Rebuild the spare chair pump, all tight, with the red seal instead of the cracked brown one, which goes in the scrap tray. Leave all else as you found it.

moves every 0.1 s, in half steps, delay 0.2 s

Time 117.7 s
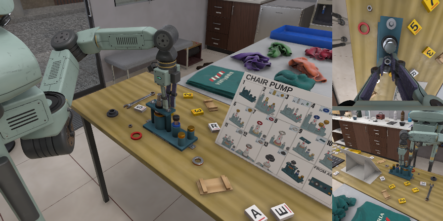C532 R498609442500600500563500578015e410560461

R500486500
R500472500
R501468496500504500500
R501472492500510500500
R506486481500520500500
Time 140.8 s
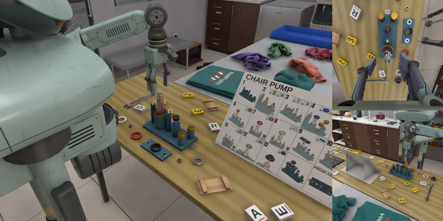C532 R491594450500600500430500429059e406562434

hold
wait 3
R502510500
R502522500
R502538500
R502552500
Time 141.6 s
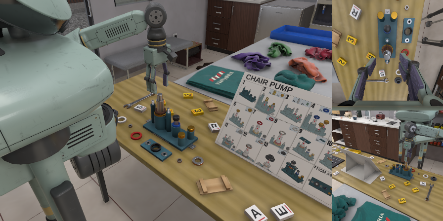C532 R490594450500600500430500429059e406562435

R502566500
R500574498
R500570498
R500560500
R500540500
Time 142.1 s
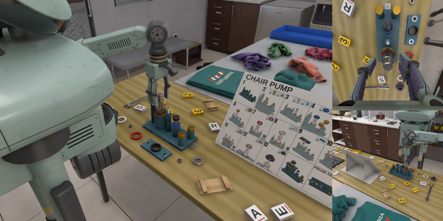C532 R491609450500600500430500429059e404569436

R500522500
R500508500
hold
R500500500
R500500500500500500485
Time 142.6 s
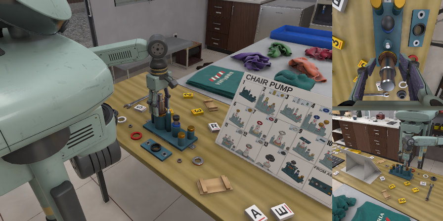C532 R491619450500600500430500429059e403574437

hold
hold
hold
hold
hold
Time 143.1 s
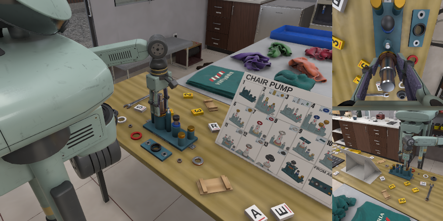C532 R491619450500600500430500429044e403574437

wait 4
R498500502
hold
hold
hold
R500488500
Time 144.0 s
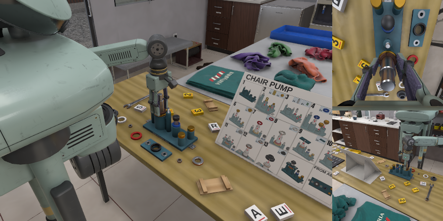C532 R491619450500600500430500429044e402574437

R500472500
R500454500
R500444500
R500438500
R500438498
R500442498
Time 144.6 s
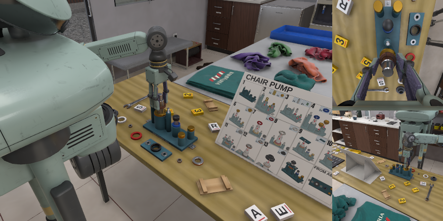C532 R490610450500600500430500429044e403570436

R505448495
R515456483
R529468467
R544482447
R558494431e544464506
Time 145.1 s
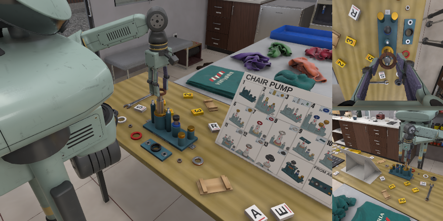C532 R492596448500600500430500429044e407563435

R565504423
R570508418
R571512416e578496529
R571514416e586504532
R571514416e598512533
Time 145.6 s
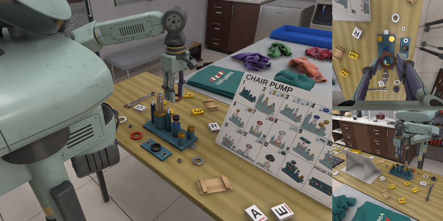C532 R507594430500600500430500429044e419554437

R571514416e598500520
R570514418e603504515
R570514418e608506510
R571516416e617516506
R570516418e615514497
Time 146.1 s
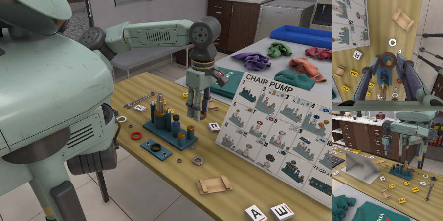C532 R525598408500600500430500429044e445555444

R570516418e609502484
R570514420e608508478
R571516416e613516470
R571516416e607510461
R570516418
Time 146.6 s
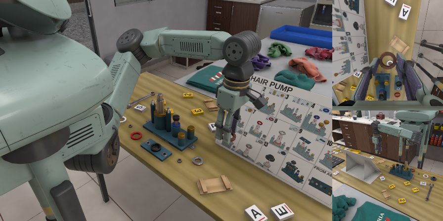C532 R544602386500600500430500429044e475557442

R571516416
R570516420e595526447
R570516418e597534441
R573518416
R572518418
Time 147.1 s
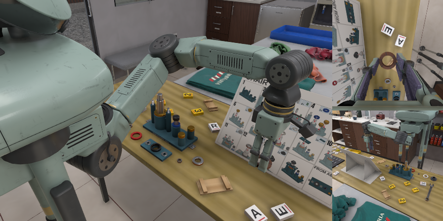C532 R563606364500600500430500429044e502559429

R570518418
R570520420
R572520418
R572520420
R570522420
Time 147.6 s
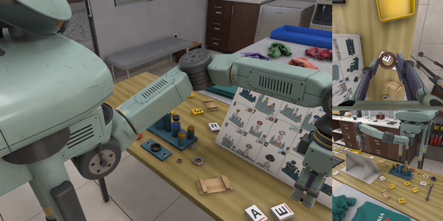C532 R581611341499600500430500429044e523563408

R570526421
R570530421
R569534425500500498500
R559540436
R548544448
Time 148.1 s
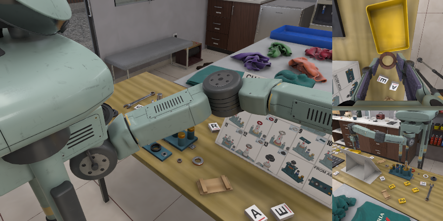C532 R600617319499600500430500429044e536569382

R532538471
R517528487
R508514500
hold
R502500502
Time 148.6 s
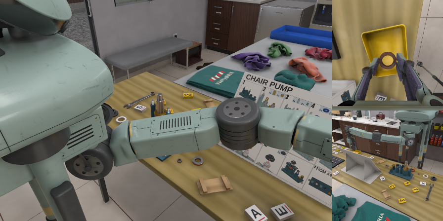C532 R610627307499600500430500429044e539576363

hold
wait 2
R502512498
R505528497
R505546497
R502554498
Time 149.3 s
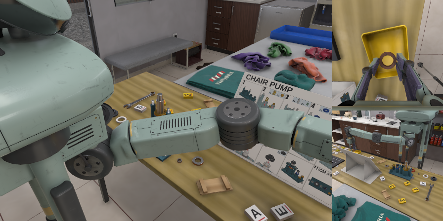C532 R610628308500600500430500429044e540577363

R500542498
R500524500500500500509
R500508500
hold
hold
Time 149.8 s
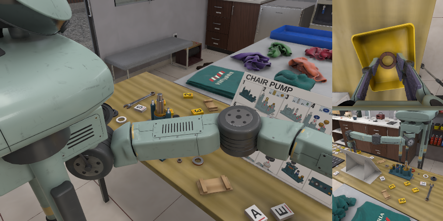C532 R611639307500600500430500429045e540582363

hold
R500500500
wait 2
R500486500
R500472500
R500454502
R497446506
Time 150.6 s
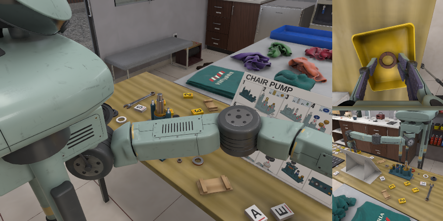C532 R611637307500600500430500429054e540582363

R486448520
R474454540500498500500e489462557
R461468566500496500500
R448478580500496502500
R438484590500494502500
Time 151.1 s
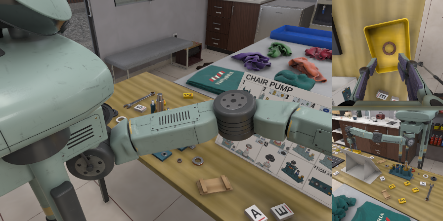C532 R607625313501600500431501428053e539574369

R436490594500494502500
R434492593500496502500
R429496595500496502506
R428496592500496502500
R426496590500494502500
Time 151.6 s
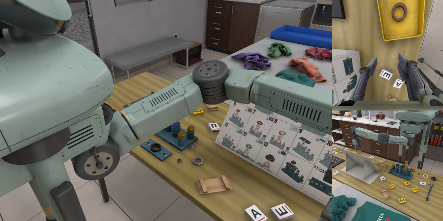C532 R591622337501600500434501425054e529567399

R424498590500494502500
R425500586500496502500
R421500587500496502500
R421498585500496502500
R419498583502494502500
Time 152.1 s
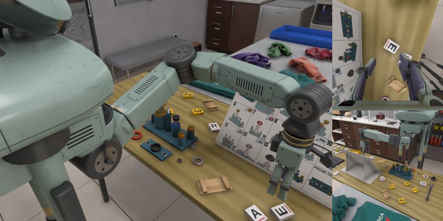C532 R571621360501600500437500422059e511564424

R418500580502494502500
R416500580
R416500578500496502500
R412502577500494502500
R411502575500494502500
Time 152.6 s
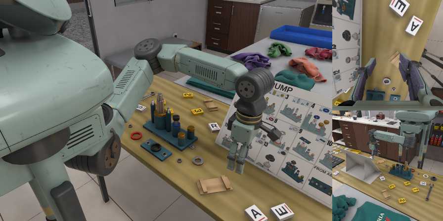C532 R549621381501600500440501420059e485563441

R411500571500496502500
R409500571500496502500e378528522
R406502570500496502500e375536513
R406504570500494502500
R404504565
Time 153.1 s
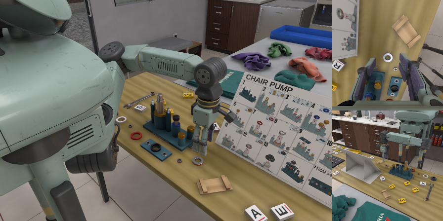C532 R525621401501600500444500417059e453568450

R405502564502496502500
R403504561502494502500e371514462
R401506561500494502500e362506446
R402506557500496500500e367500430
R400508557500496500500e377502420
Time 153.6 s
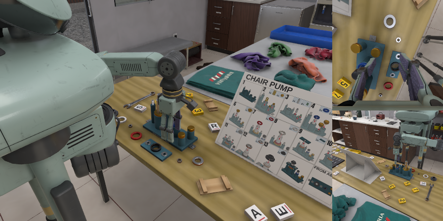C532 R500622418500600500449500414059e418577446

R398514554502496502500e389512418
R403520553500494502500e403502411
R417530543e423506420
R433536532502496502500
R459536521
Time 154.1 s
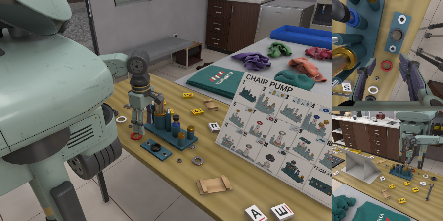C532 R474626432501600499452500412059e387578425

R480530510
R493518503
hold
hold
hold
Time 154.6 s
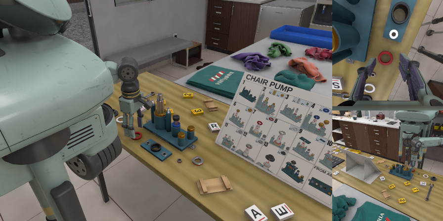C532 R466633435500600500453500412060e378583416

R499506504
R498514510
R496524509
R497530507
R497526504
R500516502
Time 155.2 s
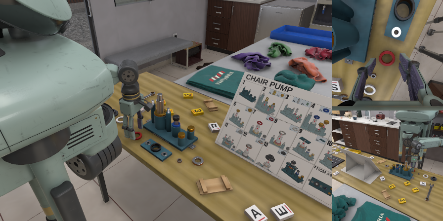C532 R465637437500600500453500412059e378585416

R502508500
hold
R500500500
R500500500500500500484
hold
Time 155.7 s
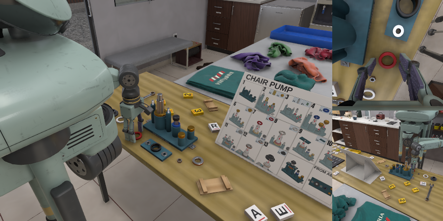C532 R465640437500600500453500412060e378587416

R500500500
hold
hold
hold
hold
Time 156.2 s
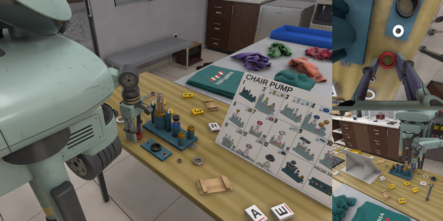C532 R465640437500600500453500412044e378587416

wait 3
R500488500
R500474500
R502454500500498500500
R504438503
R513420508500496500500
R522408512500494500500
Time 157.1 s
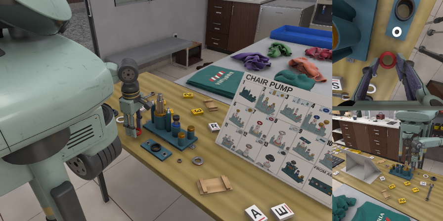C532 R466633437500600500454500411044e378584416

R534404516500492500500
R543408522498492500500
R550412526498494500500
R556416527500494500500
R560422529500494500500
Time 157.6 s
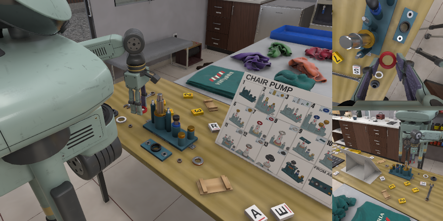C532 R473609442500600500459500409044e386570421

R560436529500494500500
R552468528500494500500e553480532
R541498522e539500530
R526516515502496500500e521508520
R513522507502498498500e506510509
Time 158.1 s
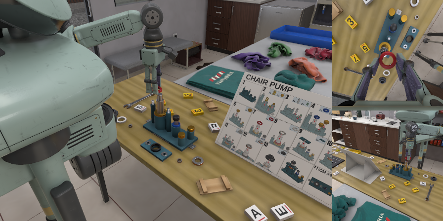C532 R488594449500600499464499407044e402558430

R504516501
hold
hold
hold
R498512502
R496524501
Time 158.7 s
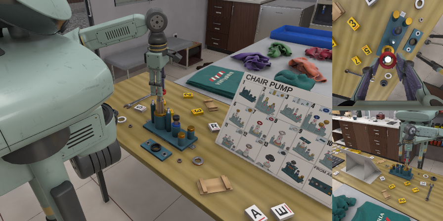C532 R491597450500600500465500406044e405560433

R498532500
R500530500500504500500
R500522500500516500500
R500514500500528500500
R500508500500536500500
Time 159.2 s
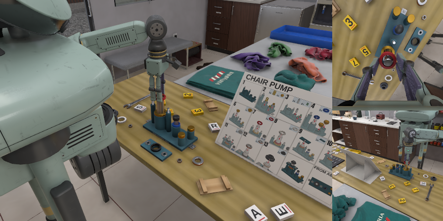C532 R490604450500600500463500407044e404563433

R502508500500538500500
R502508502500538500500
R500512502500534500500e500502500
R500522500500522500500e494484489
R500532500e494490491
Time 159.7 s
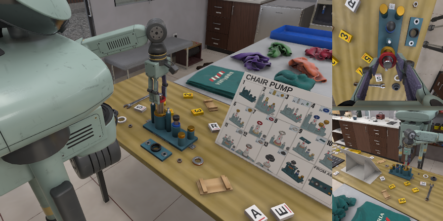C532 R490606450500600500435500424044e404569436

R500546500
R500552500
R500542500
R500530500500500500514
hold
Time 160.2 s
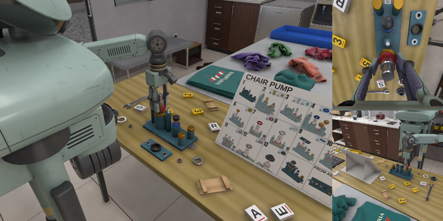C532 R490616450500600500430500429045e402569435

R500506500
hold
hold
hold
hold
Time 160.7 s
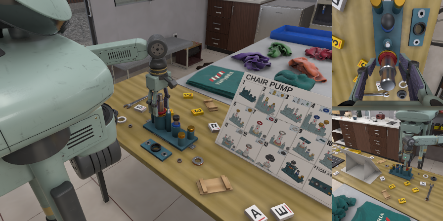C532 R490619450500600500430500429059e402571436

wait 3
R500488502
R500472502
R500444500
R500424498
R500418500
R500428500
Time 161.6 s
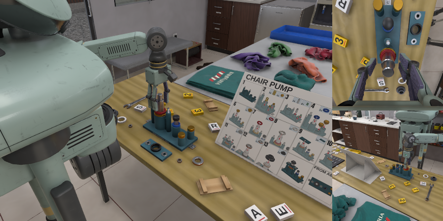C532 R490610450500600500430500429059e403569435

R495448503
R490474508
R478502518
R467526526
R455552536
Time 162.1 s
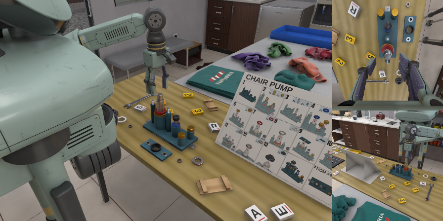C532 R489597452500600500430500429059e404562433

R447566543e458536484
R450572541e458516474
R459568535e466508475
R474552520
R486536510
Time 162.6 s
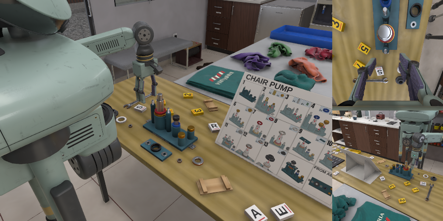C532 R477612461500600499430500429059e395569430

R497518504
hold
hold
hold
B499502500
B498509500
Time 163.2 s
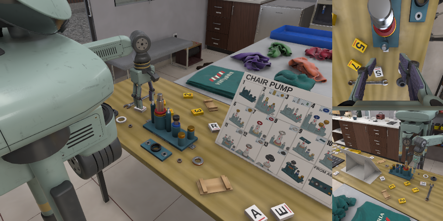C532 R474618463500600500430500429059e392572428

B496517500
B494526500
B492532500
R498500500 B491536500
B490537500
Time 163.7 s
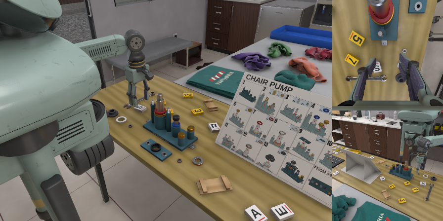C532 R469618467500600500430500429059e387571431

B490537500
B492533500
B494526500
B495519500
B497510500
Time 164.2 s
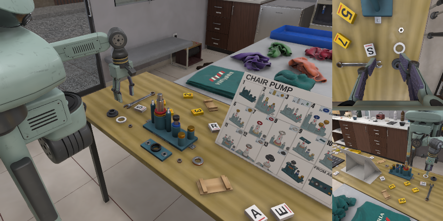C532 R450618477500600500430500429059e370572441

hold
hold
hold
hold
hold
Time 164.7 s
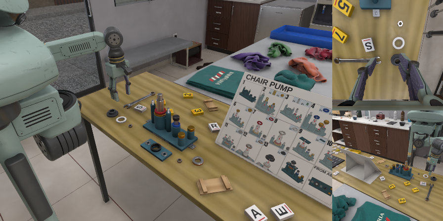C532 R447618479500600500430500429059e365572444

hold
R500508492
R499516482
R498530465
R497542453
R495548448
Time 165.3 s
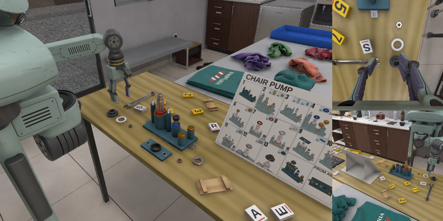C532 R447621477500600500430500429059e364572443

R496546455500500500500
R499540471
R500528488
R501514496
hold
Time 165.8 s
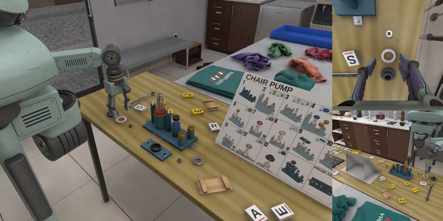C532 R446632466500600500430500429059e360577441

hold
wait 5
R500508500
R498516500
R498526500
R498530500
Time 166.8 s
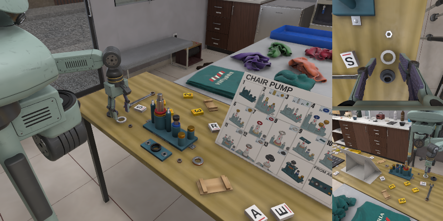C532 R446634466500600500430500429059e360578441

R500526500
R500516500
R500508500
hold
hold
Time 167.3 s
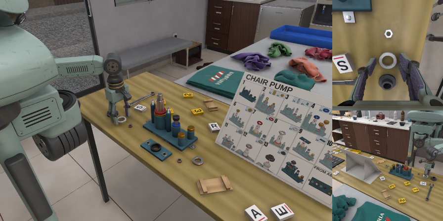C532 R446640466500600500430500429059e359581441

R500500500500500500477
hold
hold
hold
hold
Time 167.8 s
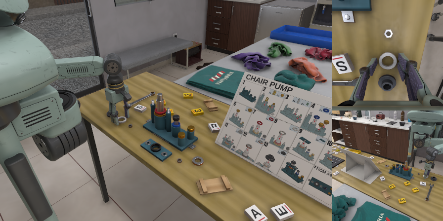C532 R446640466500600500430500429049e359581441

hold
hold
hold
hold
hold
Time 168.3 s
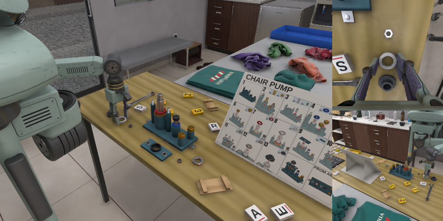C532 R446640466500600500430500429044e359581441

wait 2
R500488500
R500474500
R502456500
R509444498
R524430492
R543422486
